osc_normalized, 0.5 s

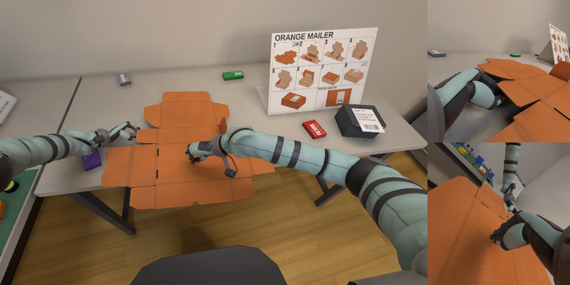R 450 -2 40, 13 25 -96, 35 89 28, 0, tips 11 38 102, 18 40 105, 3 42 105. L 595 176 18, -14 -82 -56, -97 23 -9, 0, tips 10 -38 101, 19 -39 105, 3 -42 106. Base. Head -8 49. Camera 112 -11 586, 59 -10 -80, -15 -99 1

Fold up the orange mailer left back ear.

[0.258, -0.021, -0.029, -0.139, 0.066, 0.383, 1.00, -0.003, -0.013, 0.003, 0.008, 0.008, 0.003, -0.002, 0.006, 0.001, 0.000, 0.000, 0.000, 0.000, 0.000, 0.000, 1.00, 0.000, 0.000, 0.000, 0.000, 0.000, 0.000, 0.000, 0.000, 0.000, 0.000, 0.000, 0.000, 0.000, 0.000]
